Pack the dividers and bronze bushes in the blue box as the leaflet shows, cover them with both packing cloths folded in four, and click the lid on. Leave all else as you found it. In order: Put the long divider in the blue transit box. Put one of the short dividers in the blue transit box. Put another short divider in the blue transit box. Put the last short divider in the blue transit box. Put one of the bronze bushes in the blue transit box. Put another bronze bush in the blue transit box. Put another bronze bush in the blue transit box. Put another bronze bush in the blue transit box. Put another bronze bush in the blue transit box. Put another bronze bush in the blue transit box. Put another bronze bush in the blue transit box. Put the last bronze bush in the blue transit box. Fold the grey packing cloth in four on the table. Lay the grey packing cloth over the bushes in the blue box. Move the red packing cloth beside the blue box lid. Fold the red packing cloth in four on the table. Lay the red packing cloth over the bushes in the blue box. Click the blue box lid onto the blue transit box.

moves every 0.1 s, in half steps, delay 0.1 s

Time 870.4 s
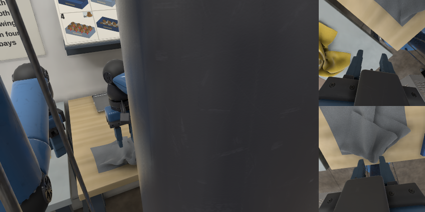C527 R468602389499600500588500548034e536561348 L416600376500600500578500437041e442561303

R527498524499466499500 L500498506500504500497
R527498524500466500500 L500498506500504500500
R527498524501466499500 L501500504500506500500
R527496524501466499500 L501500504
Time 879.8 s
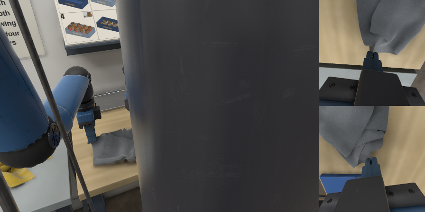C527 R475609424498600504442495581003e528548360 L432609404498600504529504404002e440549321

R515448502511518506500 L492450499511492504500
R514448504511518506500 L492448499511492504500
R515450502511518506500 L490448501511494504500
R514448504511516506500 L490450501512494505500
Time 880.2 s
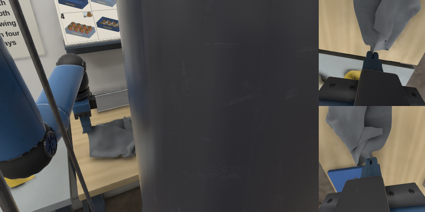C527 R478597424494599513454485588003e532550356 L430597403495599513533514407002e440550317

R514448501511516506500 L492450499512494505500
R513448499514514506500 L493448495514494506500
R513450497518508508500 L495448491519496507500
R512448495522502510500 L496448490524498509500
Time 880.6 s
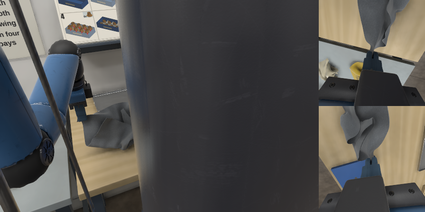C527 R481586424490596525464473589003e536551351 L429585403490596524536526411002e441550312

R513448494525500510500 L498446489525500510500
R512448492525500510500 L498446489525500510500
R510446491526500509500 L497448487525500510500
R510448491525500510500 L498448486525500510500
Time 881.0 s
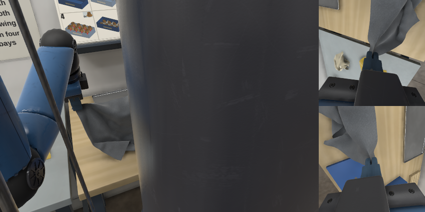C527 R484573423483589543466454582003e543551342 L428573400483589542534546418002e442551301

R511450488525500510500 L500450482525500510500
R512452484525500510500 L503454479523500511500
R514456477521500508500 L507456472522500510500
R514462471518500508500 L510460469518500508500
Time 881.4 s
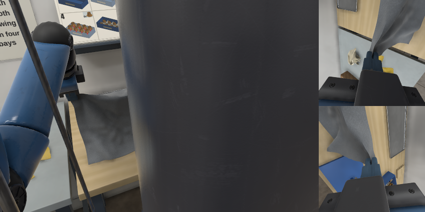C527 R487563419477578558471438573003e552550334 L429563395477578557529562427002e441550289

R513468470517500507500 L510466469515500505500
R513472472512500505500 L510472472512500505500
R510478478510500505500 L509478476511500504500
R508482482510500505500 L507484483508500503500
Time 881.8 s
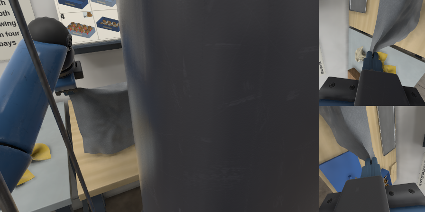C527 R489556413474571565473430566003e562547328 L431556389474571565527570434002e439547278

R506486486507500502500 L505488488507500505500
R503490492504500502500 L504490489505500503500
R502496496
hold
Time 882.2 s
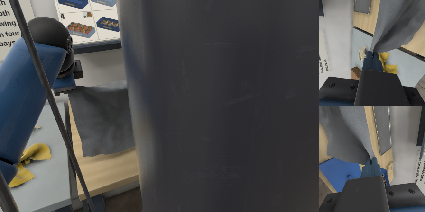C527 R490554410472568568475427563003e565546327 L432554386472568568525573437002e437546274

R500500500501500499500
hold
hold
hold
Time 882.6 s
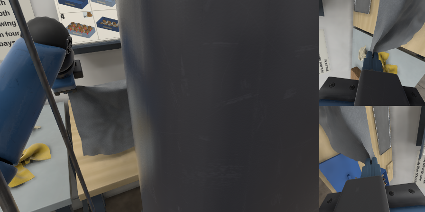C527 R490554410473568568474427563003e566546327 L432554387472568568525573437002e437546274

hold
hold
hold
hold
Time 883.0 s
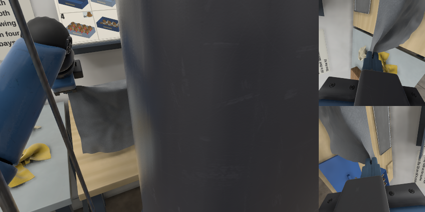C527 R490554410473568568474427563003e566546327 L432554387472568568526573437002e437546274

hold
hold
hold
hold
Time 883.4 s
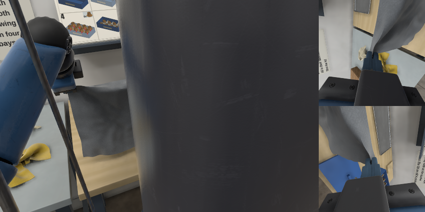C527 R490554410473568568474427563003e566546327 L432554387472568568526573437002e437546274

hold
hold
R498504504 L498504504
R498508510 L497508508
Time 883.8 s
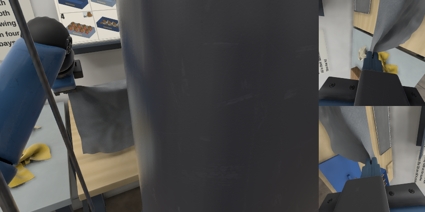C527 R490555411473568568474427563003e565546327 L432555387472568568526573437002e437546275

R495512515499500501500 L494512514499500499500
R492516518497500500500 L492516518
R491522524496500498500 L491522524497500500500
R490528528496500498500 L490526528496500498500
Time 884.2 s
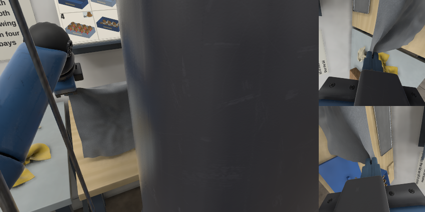C527 R489558415473569567474428564003e561547328 L430558391473570567526572436002e439547278

R488530529496500498500 L487530530496500498500
R487530530496500498500 L487532530496500498500
R488530532496500498500 L488530529496500498500
R488530529496500498500 L488528529496500498500
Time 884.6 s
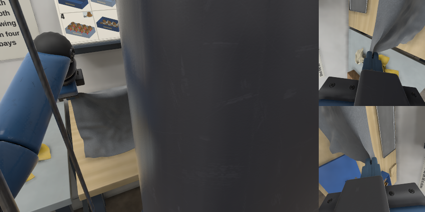C527 R486566422474572564473431567003e555549331 L427565398474572564527569433002e441549284

R490528528496500498500 L487528528496500498500
R490528528496500498500 L489530526496500498500
R490530528496500498500 L489530526496500498500
R487530528496500498500 L488528529496500498500
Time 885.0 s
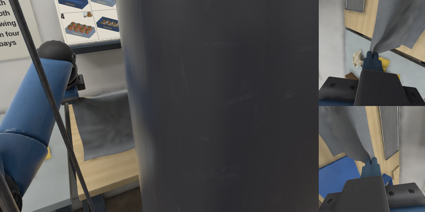C527 R483572428475575562472433569003e550550335 L425572404475575562528566431002e442550291

R487528528496500498500 L488528529496500498500
R488528529496500498500 L488530529496500498500
R490530528496500498500 L490530528496500498500
R490528528496500498500 L489528526495500497500
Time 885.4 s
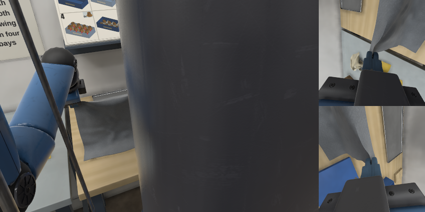C527 R481579435476577559471436571003e545551340 L422579411476577559529564428002e442551298

R488528529496500498500 L487528528495500497500
R490528528496500498500 L488530529496500498500
R490528528496500498500 L490530528496500498500
R488530529495500497500 L490528528496500498500
